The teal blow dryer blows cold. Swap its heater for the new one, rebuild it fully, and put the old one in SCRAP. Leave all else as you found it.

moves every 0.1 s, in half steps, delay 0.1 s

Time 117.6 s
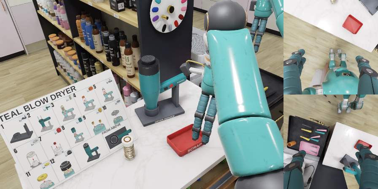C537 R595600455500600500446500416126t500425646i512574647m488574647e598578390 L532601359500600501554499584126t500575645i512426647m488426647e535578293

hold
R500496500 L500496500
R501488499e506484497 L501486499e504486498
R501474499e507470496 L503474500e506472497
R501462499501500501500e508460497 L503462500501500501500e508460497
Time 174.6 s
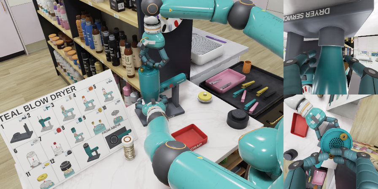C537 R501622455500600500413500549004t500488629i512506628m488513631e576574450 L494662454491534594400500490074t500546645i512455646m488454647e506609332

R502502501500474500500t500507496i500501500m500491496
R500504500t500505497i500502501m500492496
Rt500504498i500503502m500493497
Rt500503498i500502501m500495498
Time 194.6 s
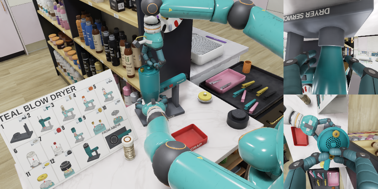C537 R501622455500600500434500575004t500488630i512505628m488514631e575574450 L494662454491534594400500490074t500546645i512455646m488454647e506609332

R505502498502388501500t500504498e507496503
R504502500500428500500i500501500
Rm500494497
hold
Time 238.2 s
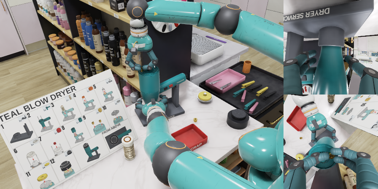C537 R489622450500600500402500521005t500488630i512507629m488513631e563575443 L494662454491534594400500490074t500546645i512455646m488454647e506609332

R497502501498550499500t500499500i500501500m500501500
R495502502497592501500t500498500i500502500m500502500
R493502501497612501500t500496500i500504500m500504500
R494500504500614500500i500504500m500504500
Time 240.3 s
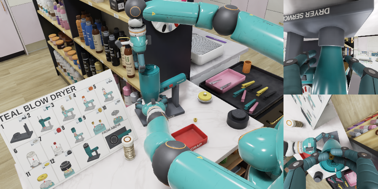C537 R488622451500600500473500596005t500488629i512507628m488514631e562575442 L494662454491534594400500490074t500546645i512455646m488454647e506609332

R503496497500390500500m500490495
R505496498501390498500t500509495i500498500m500489495
R505496498501398498500
R503496499500436500500t500507496i500500501m500490496
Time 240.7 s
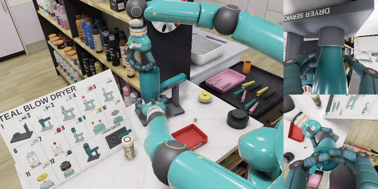C537 R489622450500600500411500546003t500489630i512504627m488514631e562575443 L494662454491534594400500490074t500546645i512455646m488454647e506609332

R501496498500476500500t500505497i500502502m500491496
Rt500503498i500503502m500492496
Rt500502499i500503502m500493497
Rt500501499i500503501m500494497
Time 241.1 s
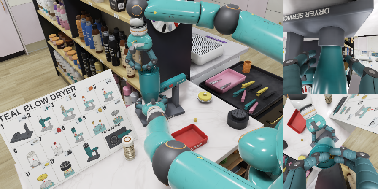C537 R489621450500600500404500528003t500489630i512505628m488514632e563575443 L494662454491534594400500490074t500546645i512455646m488454647e506609332

hold
Rt500501499i500502501
Rm500496498
Rt500503498m500495497
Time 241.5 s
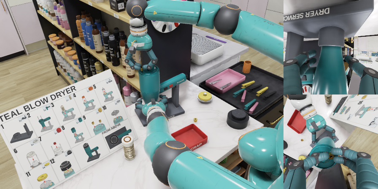C537 R489621450500600500404500529006t500488630i512508630m488513631e563575443 L494662454491534594400500490074t500546645i512455646m488454647e506609332

R500494500t500504497i500499499m500494497
R500484500
R500472500500502500500t500505497i500498499
R504466500500508500500t500506497i500498499m500493496
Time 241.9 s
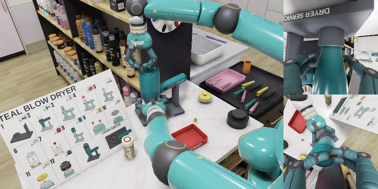C537 R489619450500600500404500529005t500488630i512508629m488513631e562574443 L494662454491534594400500490074t500546645i512455646m488454647e506609332

R517464501500526500500
R534468501499546502500
R555478499499564502500t500505497e555482529
R572488499498578499500t500504498i500501501m500493497
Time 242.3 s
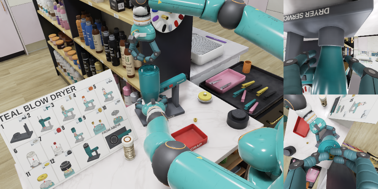C537 R493612450500600500411500546004t500488630i512506629m488513631e566571444 L494662454491534594400500490074t500546645i512455646m488454647e506609332

R585496498498592499500m500494497
R594508498498602499500t500503498
R592524497497608501500
R585540498497610501500t500502498i500501500m500495497
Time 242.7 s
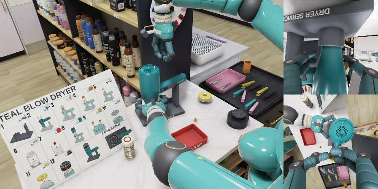C537 R513612450500600501467499595005t500488630i512507629m488513632e584569452 L494662454491534594400500490074t500546645i512455646m488454647e507609332

R577558497498610499500t500502499
R570570498496610498500
R565578499497610501500t500504498m500494497e569502505
R565578501497610501500t500505497i500499500m500493497e569498500
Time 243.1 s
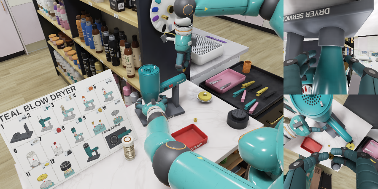C537 R529625449500600500547500588005t500488630i512508629m488513631e602571456 L494662454491534594400500490074t500546645i512455646m488454647e507609332

R564578498497610501500i500498499
R561578499497610501500
R559584498498610499500
R554580500498606499500
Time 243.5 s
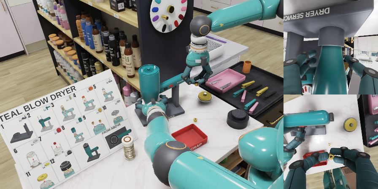C537 R541640449500600500593500536005t500488630i512506629m488513631e616571455 L494662454491534594400500490074t500546645i512455646m488454647e507609332

R543572500499594502500t500504498i500501501m500494497
R532564500499578502500
R522554498500550500500t500503498
R513548501500526500500i500501500m500495497
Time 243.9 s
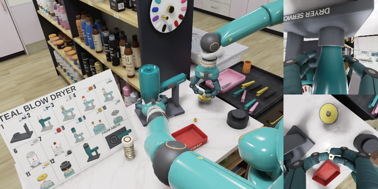C537 R552658449500600500593500463005t500488630i512507629m488513631e622573455 L494662454491534594400500490074t500546645i512455646m488454647e507609332

R507554499i500501500
R506562500t500502499e487520505
R504568502500500500500t500503498e478524506
R500566500m500494497
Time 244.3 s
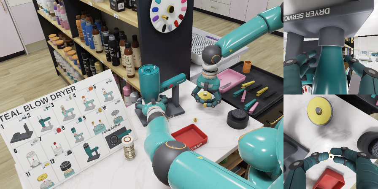C537 R554670449500600500590500456005t500488630i512508629m488513631e621577456 L494662454491534593400500490074t500546645i512455646m488454647e506609332

R500552500t500504498i500499500
R502538501
R500522500
R500512500t500504497
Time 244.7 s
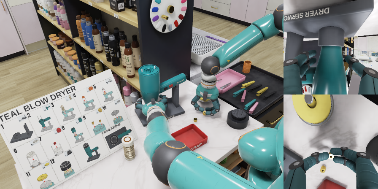C537 R554681449500600500590500457005t500488630i512507629m488513631e617582457 L494662454491534594400500490074t500546645i512455646m488454647e506609332

hold
R500502500t500504498i500501500
hold
hold
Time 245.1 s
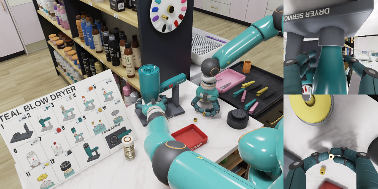C537 R554682449500600500590500456005t500488630i512507629m488513631e617583457 L494662454491534594400500490074t500546645i512455646m488454647e506609332

Rt500502499m500497499
Rt500500499i500499500m500499500
Rt500498500i500501500m500502500
R500498500t500497500i500503500m500503500
R500486500t500496500i500505500m500505500
R500468500t500492500i500510501m500508500
